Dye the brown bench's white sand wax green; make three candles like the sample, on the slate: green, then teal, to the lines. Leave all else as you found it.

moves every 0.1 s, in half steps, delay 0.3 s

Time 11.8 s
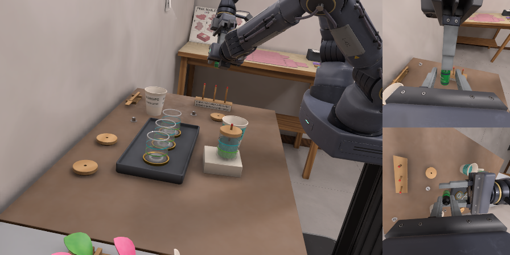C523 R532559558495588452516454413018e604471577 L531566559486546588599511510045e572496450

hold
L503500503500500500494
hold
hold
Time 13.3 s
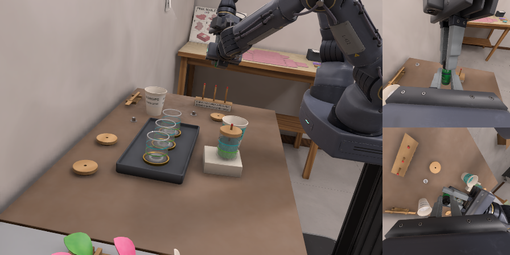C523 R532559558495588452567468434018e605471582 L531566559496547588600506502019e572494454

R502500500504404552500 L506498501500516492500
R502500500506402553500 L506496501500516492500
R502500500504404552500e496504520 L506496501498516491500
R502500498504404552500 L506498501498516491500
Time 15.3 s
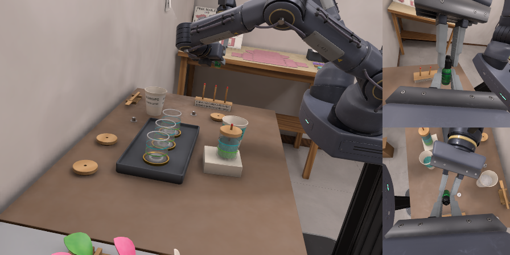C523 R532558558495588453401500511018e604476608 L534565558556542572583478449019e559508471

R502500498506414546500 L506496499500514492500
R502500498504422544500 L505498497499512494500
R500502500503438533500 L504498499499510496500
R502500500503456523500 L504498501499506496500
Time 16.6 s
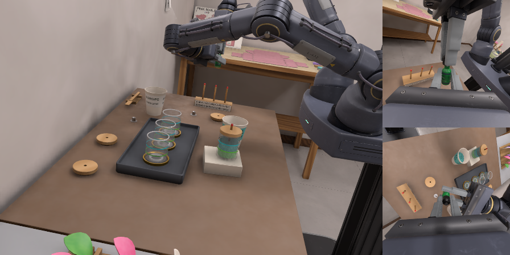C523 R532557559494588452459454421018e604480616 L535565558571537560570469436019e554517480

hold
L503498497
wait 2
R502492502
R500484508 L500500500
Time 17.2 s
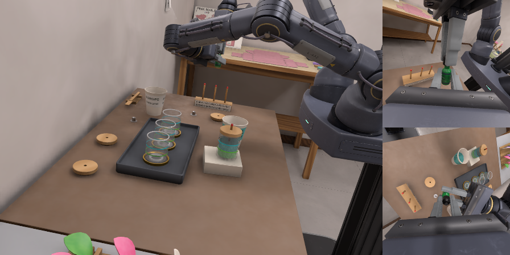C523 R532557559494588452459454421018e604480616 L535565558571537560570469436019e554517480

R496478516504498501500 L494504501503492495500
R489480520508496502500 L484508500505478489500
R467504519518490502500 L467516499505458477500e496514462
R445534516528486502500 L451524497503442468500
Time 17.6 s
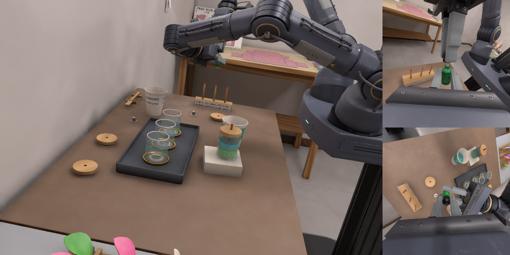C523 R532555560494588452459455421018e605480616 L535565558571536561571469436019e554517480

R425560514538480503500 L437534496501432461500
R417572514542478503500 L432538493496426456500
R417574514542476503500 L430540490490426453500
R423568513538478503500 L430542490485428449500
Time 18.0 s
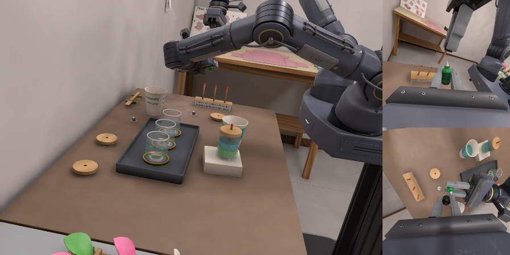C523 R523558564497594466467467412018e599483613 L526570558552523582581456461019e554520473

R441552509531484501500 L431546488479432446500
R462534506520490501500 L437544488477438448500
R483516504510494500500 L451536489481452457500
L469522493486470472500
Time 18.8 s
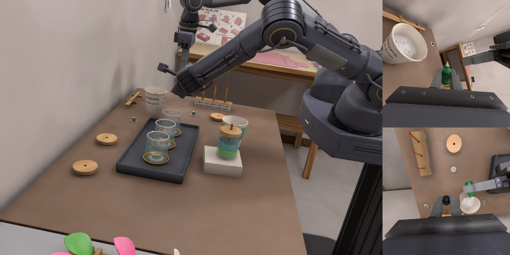C523 R502576568500600500486500401018e575501594 L502586554489531594540415533019e557518461

hold
hold
R502498502
L502498502
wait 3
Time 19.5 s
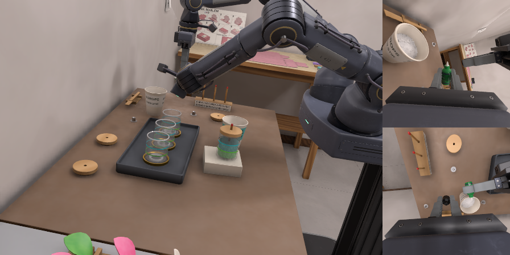C523 R502576568500600500486500401018e575501594 L502586554488532594539414534019e557517462

L493500503501498496500
R504498501 L480502506500496490500
L463504510502494480500
L452504512504494474500
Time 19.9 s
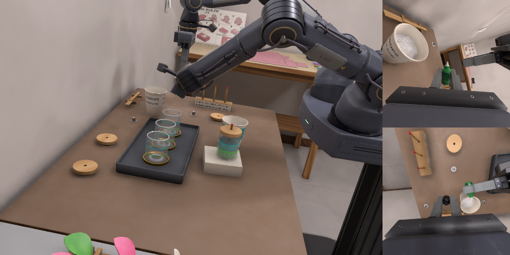C523 R502576568500600500486500401018e575501594 L501586554488531594539414534019e556518462

L457504511503494478500
L472498508502492480500
L486486507506482454500
L496476509509474424500
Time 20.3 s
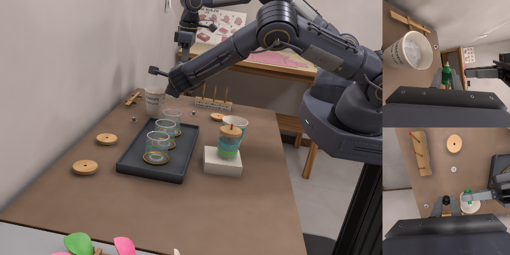C523 R502576568500600500486500401018e575500594 L493587556490532594524409533019e554522470

L492470508511470408500
L482468508511468406500
L474472504512470410500
L470478504511472416500
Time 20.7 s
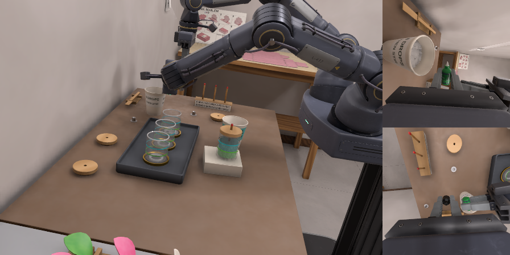C523 R503576568500600500486500401018e575500594 L490584558489532594482406530019e554520474

L471482500509474426500
L476486497508478438500
L483492492506486464500
L490496491503496486500
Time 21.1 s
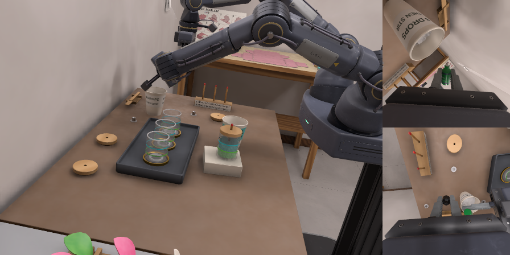C523 R502576568500600500486500401018e575500594 L484579559489532594425436513019e553521480

L492498488
L495500487
L499498487
L503498486
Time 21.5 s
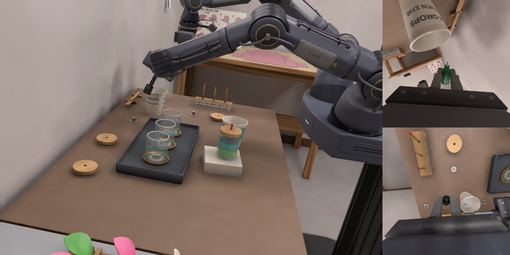C523 R503576568500600500486500401018e575500594 L480578558489531594411454505019e553522481

L504498484
L506498485
L507498487
L509498488e504492499
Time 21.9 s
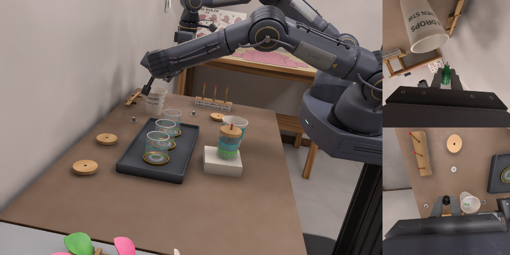C523 R503576568500600500486500401018e575500594 L479578555489531594411454505019e553523479

L512498491
L515498495
L516498493
L516498493
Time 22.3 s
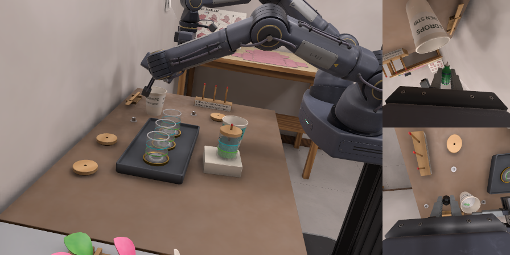C523 R502576568500600500486500401018e575500594 L480578552489531594411454505019e553522478

L515498495
L516498500
L516498502
L516498504
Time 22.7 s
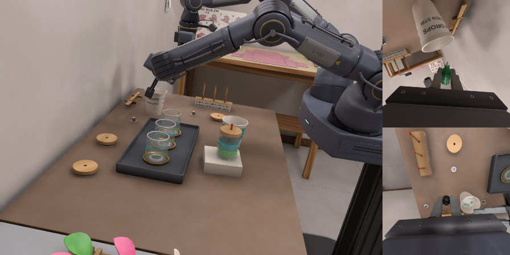C523 R503576568500600500486500401018e575500594 L483578551489531594411454505019e554518476

L515498506
L517498508
L514498509
L509498512
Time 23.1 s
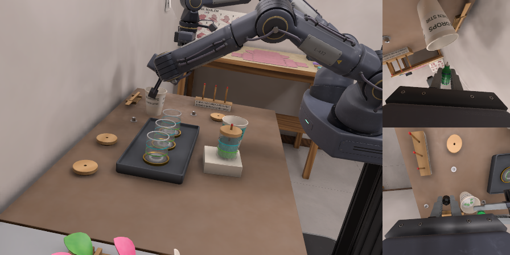C523 R503576568500600500486500401018e575500594 L486578551489531594411454505019e555516475

L507498514
L507498514
L505498513
L503498513
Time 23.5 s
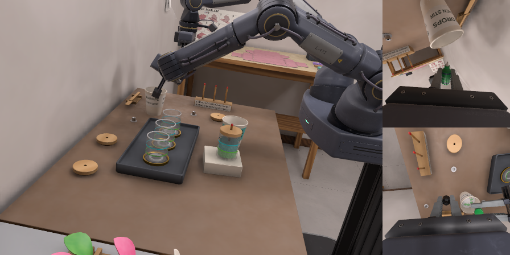C523 R503576568500600500486500401018e575500594 L488578553489531594411454505019e555515476

L499498512
L497500512499500504500
L501504513497506524500
L508506512493516548500
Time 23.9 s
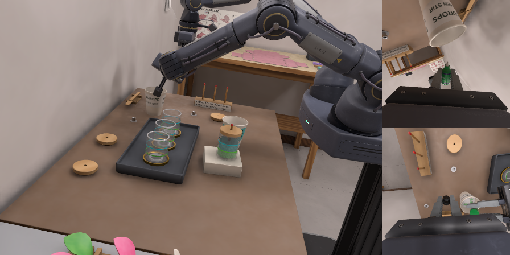C523 R503576568500600500486500401018e575500594 L488578556489531594411454505019e555515477

L509512506491522568500
L508518500490526580500
L505522497490530588500
L501524496489532592500
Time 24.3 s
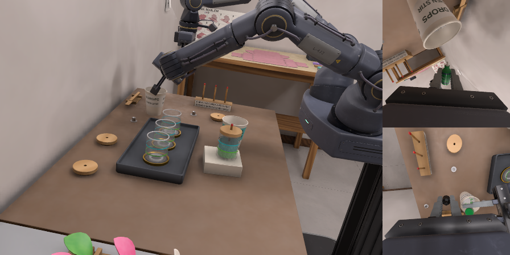C523 R503576568500600500486500401018e575500594 L488579559489532594425435513019e555517477

L495528493488532596500
L495526493489530592500e492534492
L510514492492520562500e497510493
L526502494494512534500e506490483
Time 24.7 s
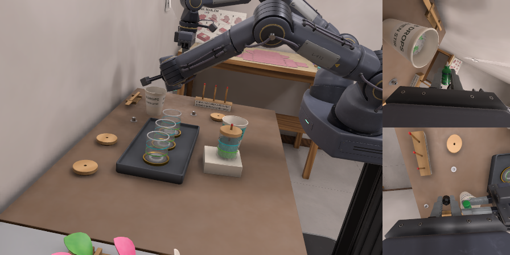C523 R503576568500600500486500401018e575500594 L489584558489531594483406529019e553522473

L550494489497508524500e511474470
L563494486497508524500e516470458
L556494486497508522500
L541496491498506516500
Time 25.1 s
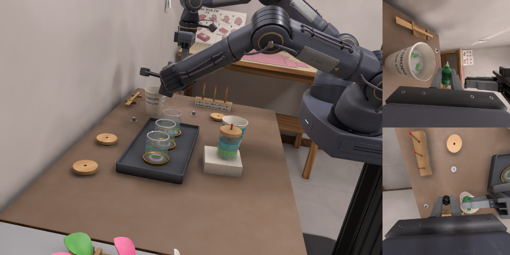C523 R502576568500600500486500401018e575500594 L490587557489532594523409533019e553523471

L521498497
hold
hold
hold
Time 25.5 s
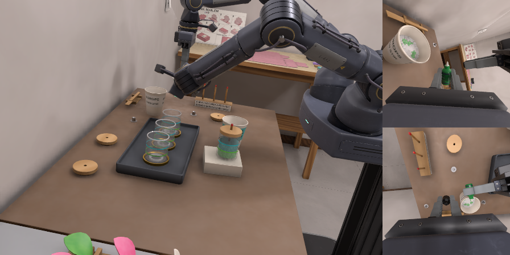C523 R503576568500600500486500401018e575500594 L501586554489532594539414533019e556518463

L492500500501498496500
L478500499500496490500
L458502497502494480500
L446502496503492476500
L454502496502492480500
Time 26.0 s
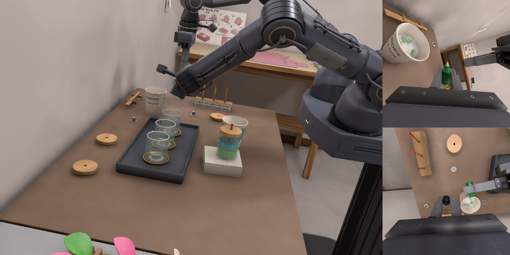C523 R503576568500600500486500401018e575500594 L501586554489531594538414533019e556518463

L467496499503492478500
L485486503504484454500
L494476507509474424500
L498470510511468408500
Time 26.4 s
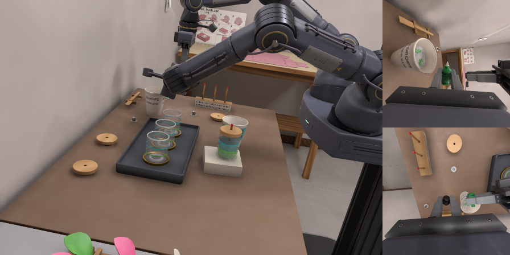C523 R502576568500600500486500401018e575500594 L490587553489532594522408533019e553523469

L494468509512468404500
L488472508513470409500
L487478505511472416500
L493486503508482448500
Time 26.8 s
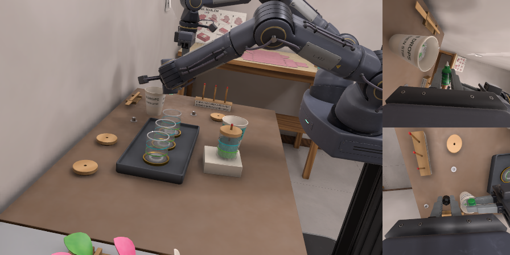C523 R503576568500600500486500401018e575500594 L488583555489532594465410527019e554519473

L500494500501494486500
L509506498497510532500
L515516497491522566500e498508491
L518524494489528586500e497512485
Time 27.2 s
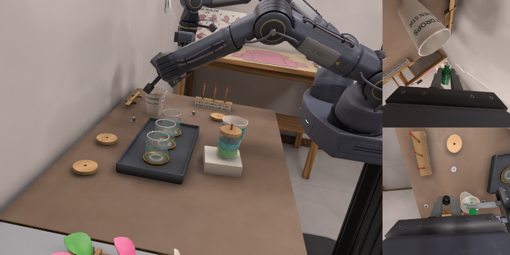C523 R502576568500600500486500401018e575500594 L486579556489531594425435513019e554518476

L514526491489532594500e496520483
L510528490488534598500
L506526491489530592500
L513514495492520564500
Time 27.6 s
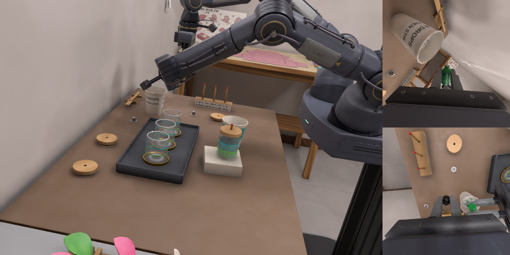C523 R503576568500600500486500401018e575500594 L488583555489532594465410526019e554520473

L527502500494510534500
L546494504497508522500
L559494503497510524500
L552496504497508522500
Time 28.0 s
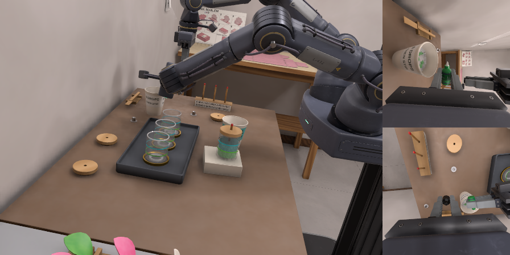C523 R502576568500600500486500401018e575500594 L490587553488532594522408533019e554522468

L536496502498506516500
L520496502
hold
L502498500
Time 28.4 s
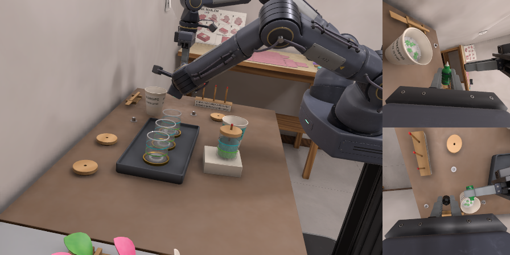C523 R503576568500600500486500401018e575500594 L499587554489532594536413534019e556518464

hold
hold
hold
R516486510494506501500 L512490503504508511500
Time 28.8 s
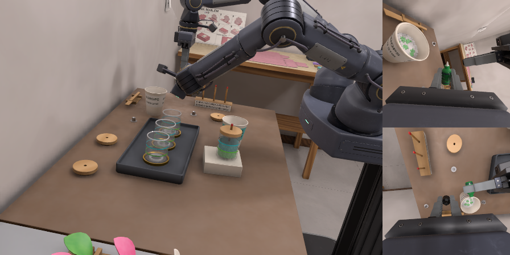C523 R502576568500600500486500401018e575500594 L502586554489531594539414533019e556517462

R532470522487514501500 L525480506509520523500
R555446539477526501500 L545468510514536536500
R574426554469536499500 L560456514518552549500
R588410565462542495500 L573450514518564555500
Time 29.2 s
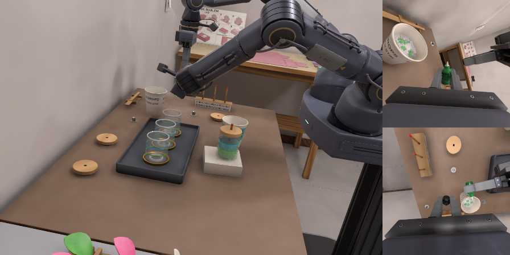C523 R505573570499600496481496402018e578497598 L504585554493528596548417528019e556518461

R592410566461542491500 L573452511517568553500
R588412563461542489500 L572458508511570550500e491498547
R581416557463538490500 L570460506506570546500
R564432545472528489500 L569462505500570543500
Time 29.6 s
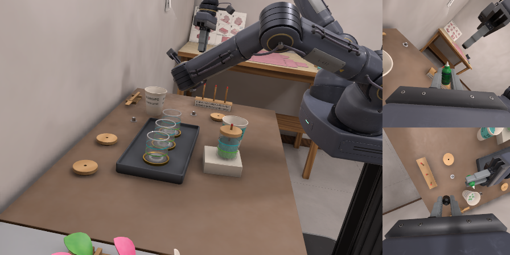C523 R522557583497596472454474415018e599483615 L517575557526519595579440490019e555521463

R543456526481518492500 L559468501495562538500
R520484494491510496500 L543476500496548528500
R505504460 L529484498496530518500
R493516421 L515492497498516508500
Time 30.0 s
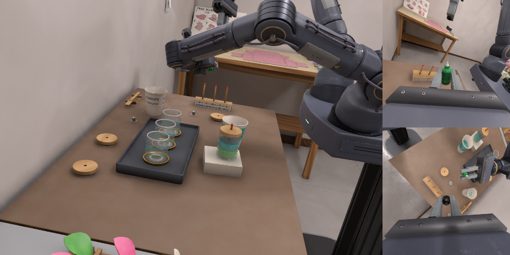C523 R535544592495589455437462433018e614478621 L530568558558529576580464453019e554518472

R489524393
R490528389
R494528402
R496528429
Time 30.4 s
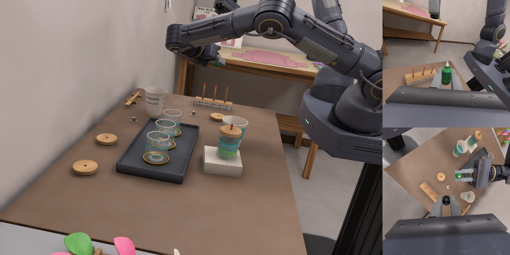C523 R535545581494588453434461436018e615477620 L534566558568538562573471438019e555515479

R497528452
R499524475
R501518486
R501508494
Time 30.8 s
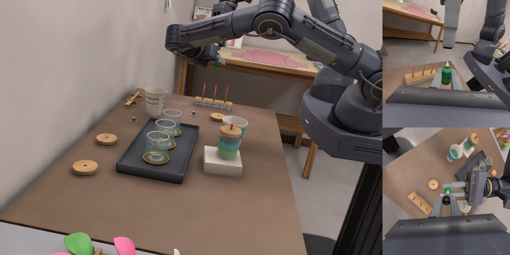C523 R533552563494588453434461435018e608478616 L534566558568538563573471438019e555515479

hold
hold
hold
hold
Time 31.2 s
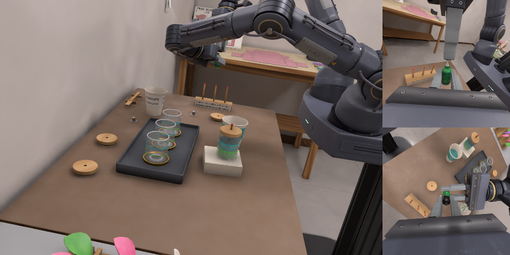C523 R532555560494588453434461436018e606479615 L534566558568538563573471438019e555515479

hold
L502500498
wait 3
R502502498
R501506496
R500512492 L502498498
R500514490
R502514490
R502512492
R501508494
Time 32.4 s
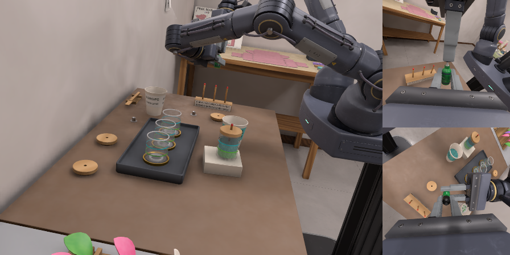C523 R532556559494588453434461435018e605479615 L534566558568538563573471438019e555515479

R501504496
hold
R502502498
hold
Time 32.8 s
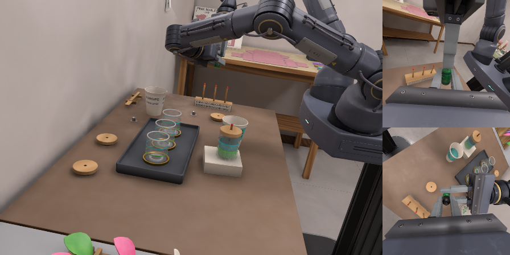C523 R532559558494588453434461436018e603480615 L534566558568538563573471438019e555515479

hold
R502500500500514492500 L504496501500498502500
R504498501498532481500 L504496501499494504500
R504498501498552471500 L502498498501492506500
R502500498498568463500e498488473 L502498498501490506500
R502500498496582454500 L500498500500488508500
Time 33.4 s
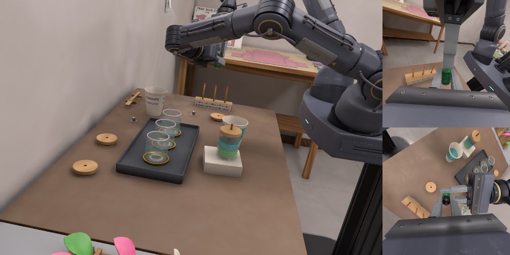C523 R532559558494588452429463441018e604480614 L534566558567538564574471439019e556514478

R502500500497590450500 L500498500500486508500
R502500500497594450500 L500498500500484508500
R502500498496594448500 L498498500502484509500
R502500498495592450500 L500498500502486511500
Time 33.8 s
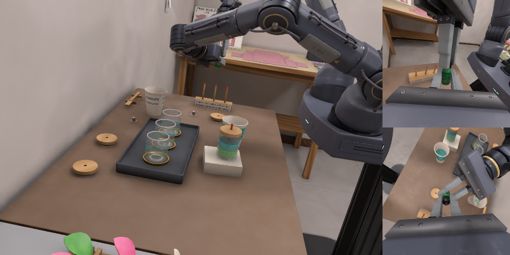C523 R532559558495588452404482478018e604478611 L534566558561541568579475444019e557511475

R502500498496594448500 L498500500500486508500
R502500498496592448500 L500498500500484508500
R502500498496594448500 L498498500500484508500
R504500499497594448500 L498498500500484508500
